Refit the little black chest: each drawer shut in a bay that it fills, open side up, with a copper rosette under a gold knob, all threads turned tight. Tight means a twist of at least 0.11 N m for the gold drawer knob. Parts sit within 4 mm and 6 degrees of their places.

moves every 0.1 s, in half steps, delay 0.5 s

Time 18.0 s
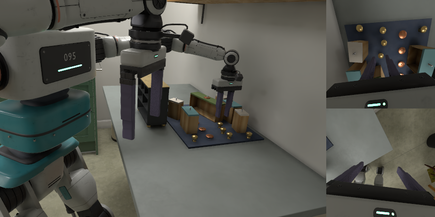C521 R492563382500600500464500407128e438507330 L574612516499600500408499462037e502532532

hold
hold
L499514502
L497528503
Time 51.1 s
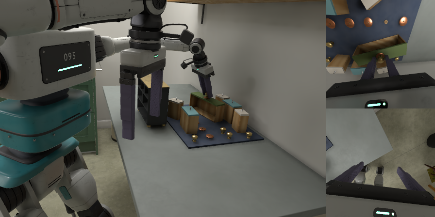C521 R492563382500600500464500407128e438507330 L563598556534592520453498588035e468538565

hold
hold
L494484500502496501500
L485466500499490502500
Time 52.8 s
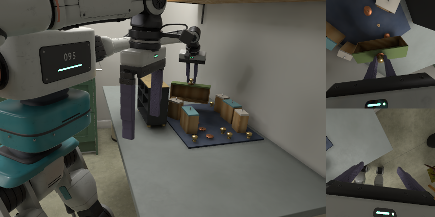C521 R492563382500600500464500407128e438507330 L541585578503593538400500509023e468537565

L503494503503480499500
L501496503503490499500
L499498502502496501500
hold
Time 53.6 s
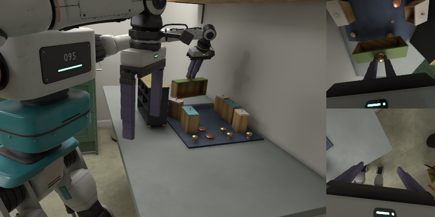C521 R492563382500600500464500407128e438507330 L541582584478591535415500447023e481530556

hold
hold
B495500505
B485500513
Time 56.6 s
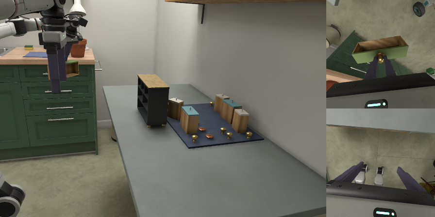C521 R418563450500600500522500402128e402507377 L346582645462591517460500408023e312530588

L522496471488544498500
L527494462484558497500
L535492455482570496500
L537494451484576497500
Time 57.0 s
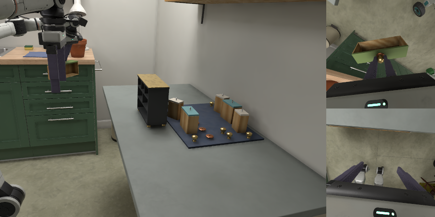C521 R418563450500600500522500402128e402507377 L346582645463591517459500409023e311530589

L539494450485580500500
L539492450487580500500
L539490450492580499500
L540490448496580501500
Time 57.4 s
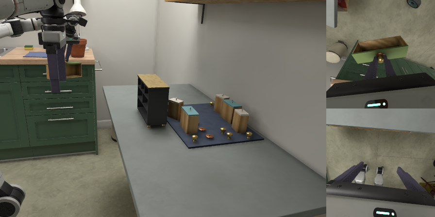C521 R418563450500600500522500402128e402507377 L351581638472594520427493432023e305532589

L540490448497582501500
L540490448499582502500
L539490450505580504500
L537488449510580503500
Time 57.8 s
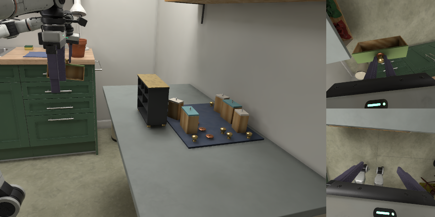C521 R418563450500600500522500402128e402507377 L361579625489596525401490496023e299535589

L540486448510580503500
L540486448513580506500
L540486448517580505500
L540486448520580504500
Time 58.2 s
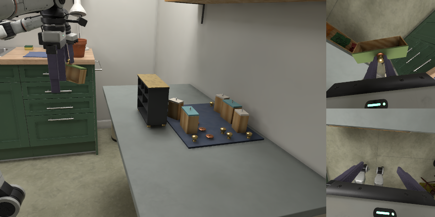C521 R418563450500600500522500402128e402507377 L369578615503596528414488549023e296536588

L538486447523578505500
L538486447525576506500
L542490446529576507500
L545496443532574506500
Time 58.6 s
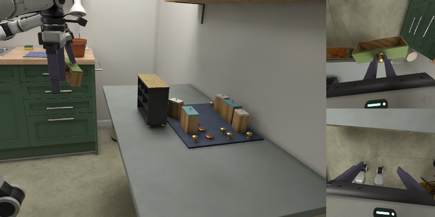C521 R418563450500600500522500402128e402507377 L379574602520593531466477591023e295536588

L546504441534572505500
Re500500500 L548510442537570503500e510490501
L552516441541568503500e516486501
L553518439544566501500
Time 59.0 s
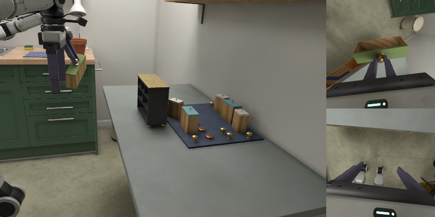C521 R418563450500600500522500402128e402507377 L387572592533588533516460590023e296536588

L554528435547564503500
L559534435549562503500
L561542433550558501500
L562548432553554498500
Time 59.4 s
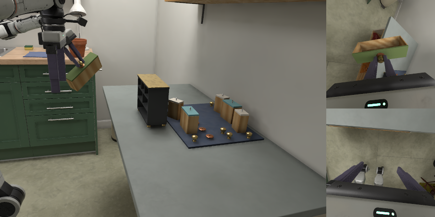C521 R418563450500600500522500402128e402507377 L398573579549580534560441554023e300534589

L562552430558552497500e595494486
L565558428559550498500e611498475
L565560428561546499500
L565560428562542497500e618532452
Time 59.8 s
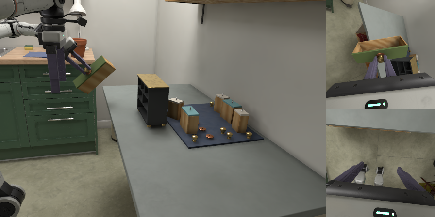C521 R418563450500600500522500402128e402507377 L411580564564568535574433495023e312532589

Re500502500 L565558428564538495500e608560444
L562558430564534495500e593572439
L556552436556526495500e579562437
L551542447544518495500e555558446
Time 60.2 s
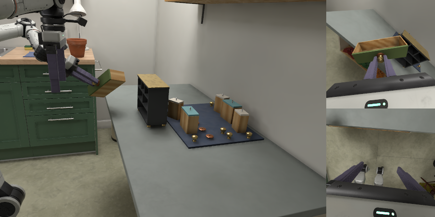C521 R418563450500600500522500402128e402507377 L425593549579552533560448439023e336532583

L541526465524510497500e531542464
L526516483509504499500
L514508494
L507502498
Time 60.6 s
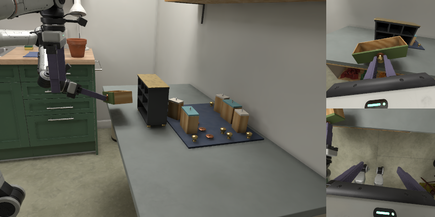C521 R418563450500600500522500402128e402507377 L439606532589534530537485408023e357545570

L504500499
hold
L500500500501500498500
hold
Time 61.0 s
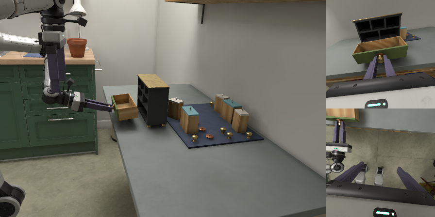C521 R418563450500600500522500402128e402507377 L447611525592528529530500405023e362551564

hold
hold
hold
L506498502501500504500
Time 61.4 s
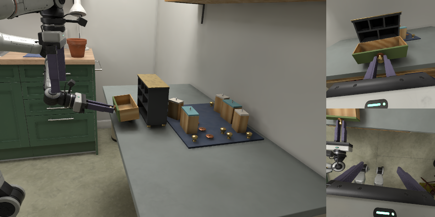C521 R418563450500600500522500402128e402507377 L447612525592528529530500405023e363551564

L511500504498500512500
L517500505496500518500
L518500504496500520500
L514500502497500516500
L508500501499500510500
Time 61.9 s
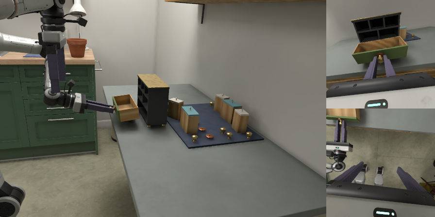C521 R418563450500600500522500402128e402507377 L448612525591530529530501405023e363551564

L504498501
L502498501500500500500
hold
L500500500500500500500
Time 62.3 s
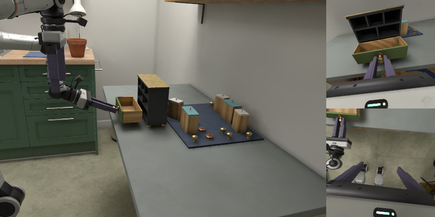C521 R418563450500600500522500402128e402507377 L451612526586542528530502405023e363546564

hold
hold
hold
hold
hold
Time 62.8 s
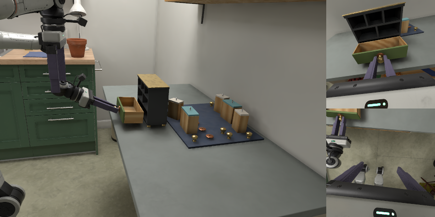C521 R418563450500600500522500402128e402507377 L452612526585544528530503405023e363545564

L504500501
L509502505
L511502504
L513500504
L511498504
L510498501
L508498501501500498500
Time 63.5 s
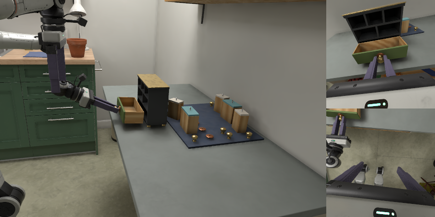C521 R418563450500600500522500402128e402507377 L453613527585544528530503405023e363545564

L506498502
L502496501
L502494501
hold
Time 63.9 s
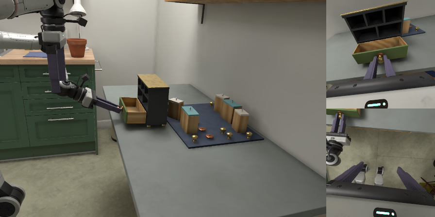C521 R418563450500600500522500402128e402507377 L456613527585544528530503405023e364545564

L502496501
L504500501501500496500
L508502502502500494500
L508506502502500494500
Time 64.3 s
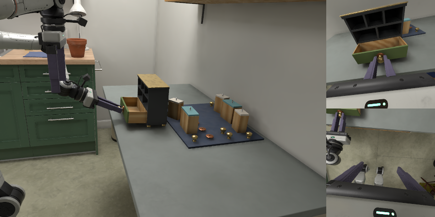C521 R418563450500600500522500402128e402507377 L457612528585544528530503405023e364545563

L508506502502500494500
L505506504502500494500
L504506501500500494500
L502504501
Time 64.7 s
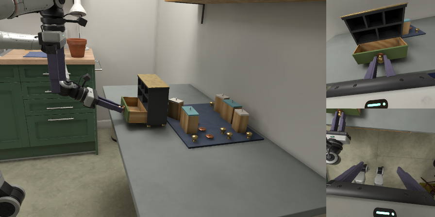C521 R418563450500600500522500402128e402507377 L457612528586542528530503405023e364546563

L502502501
hold
L500502500
hold
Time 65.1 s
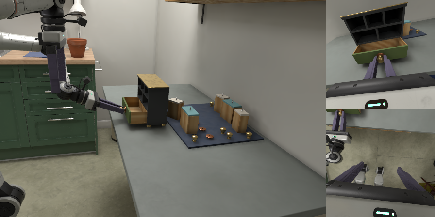C521 R418563450500600500522500402128e402507377 L459614528588537529530503405023e365548562

hold
L504502501
L511502504
L519502506
L525500508
L530500510499500502500
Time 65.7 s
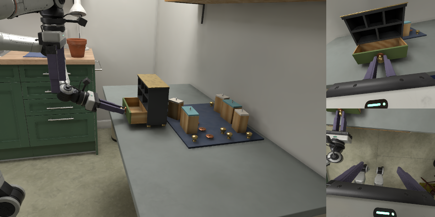C521 R418563450500600500522500402128e402507377 L459614528588537529530503405023e365549562

L534500511
L536500512e513494485
L534500511
L530500510
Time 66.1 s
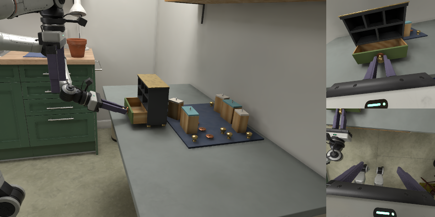C521 R418563450500600500522500402128e402507377 L463614530588537529530503405023e365549561

L527500509
L523500507
L517500505
L511500504
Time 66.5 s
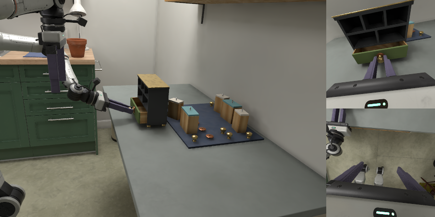C521 R418563450500600500522500402128e402507377 L471614532588538529530503405023e368548558

L508500502
hold
L502500501
hold
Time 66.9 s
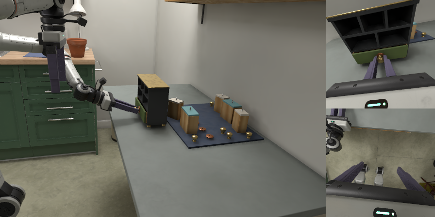C521 R418563450500600500522500402128e402507377 L476614534588538529530503405023e369549556

hold
L500500500500500500513
hold
hold
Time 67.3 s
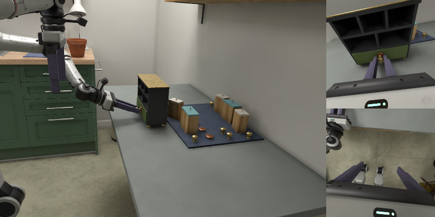C521 R418563450500600500522500402128e402507377 L477614534588538529530503405023e369549556

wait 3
L483492495
L464480488496500505509
L448466485488496517500
L437456482481494527500
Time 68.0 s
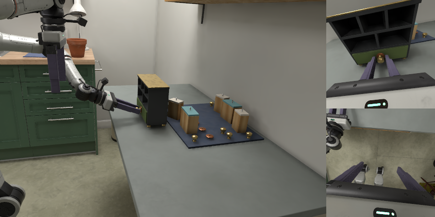C521 R418563450500600500522500402128e402507377 L477614534588538529530503405036e369549556

L431448480475492538500
L429444479473490546500
L428442475472488548500
L426442474472486548500e482430503
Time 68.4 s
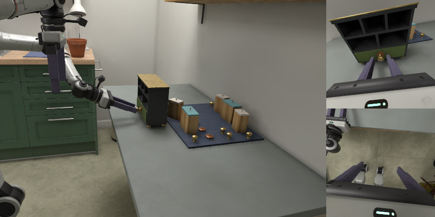C521 R418563450500600500522500402128e402507377 L470610532585544528531500405045e367544560

L422440473472484548500
L420436474472482548500
L416432475474480548500
L414430473476478549500
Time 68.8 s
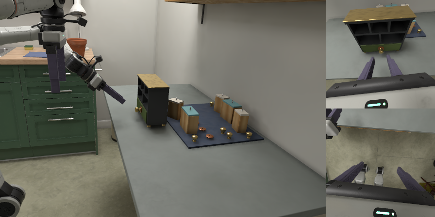C521 R418563450500600500522500402128e402507377 L454598527565572522539493408045e361528565

L416432473479478546500
L424438476483480541500e503472484
L443452482488484530500e502476486
L464468488494488519500
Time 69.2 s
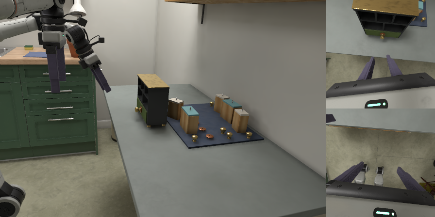C521 R418563450500600500522500402128e402507377 L437584522534593511554491416045e359517565

L481486494496494511500
hold
hold
L500500500
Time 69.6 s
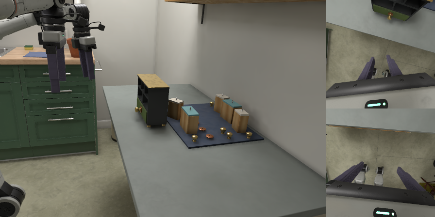C521 R418563450500600500522500402128e402507377 L421571517505600502567498426045e359511562

hold
B503500499
B511500494
L502500501 B521500488
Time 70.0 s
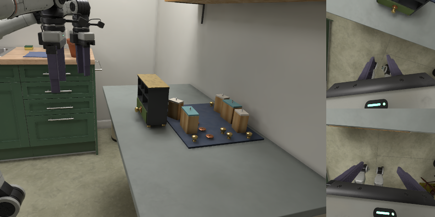C521 R418563450500600500522500402128e402507377 L418569516500600500569500428045e359511561

B532499483
B542499478
B550499473
L503502499 B557499469
B561498467
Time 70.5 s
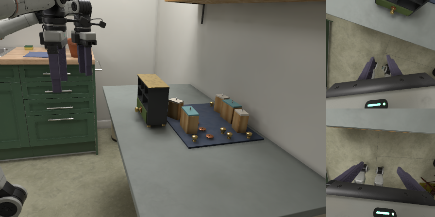C521 R422563449500600500520500402128e405507377 L424569515500600500568500427045e366511562

B563498466
R501500498 B564498465
B563498466
B559498468
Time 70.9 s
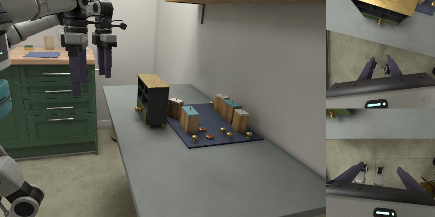C521 R446563443500600500511500401128e420507373 L454569508500600500561500421045e396511560

B554498471
B547499474
B539499479
B529499484
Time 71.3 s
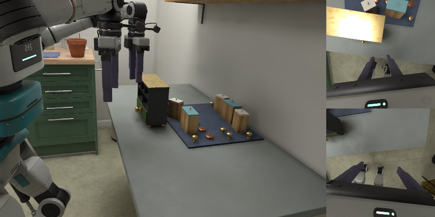C521 R473563433500600500500500400128e439507366 L488569497500600500552500415045e435511555

L497498501 B518500490
B507500495
R497498503
hold
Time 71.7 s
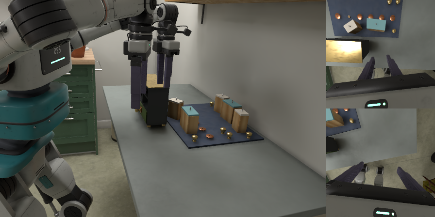C521 R490564425500600500493500400128e453507359 L509569488500600500546500411045e465511548

hold
hold
hold
hold
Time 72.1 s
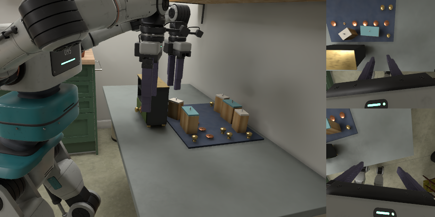C521 R493563422500600500492500400128e456507358 L514569485500600500544500410045e471511546

L516504509
L534510519
L555516530
L576520539
L588522545500498500500
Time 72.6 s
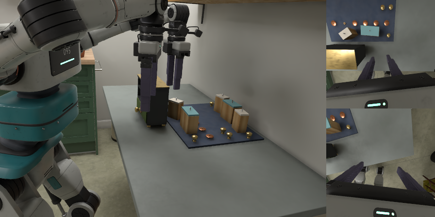C521 R493563422500600500492500400128e456507358 L514569485500600500544500410045e471511546

L594526549e520518464
L595534551e523520455
L590544548
L568570536
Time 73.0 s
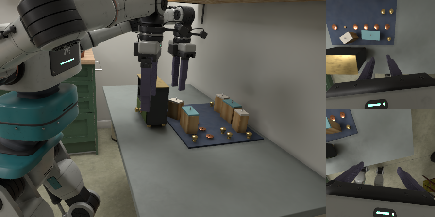C521 R493563422500600500492500400128e456507358 L526572491500600500544500410045e473514544

L543594522501498496500
L522606509
L508610502
L502602501e505540504
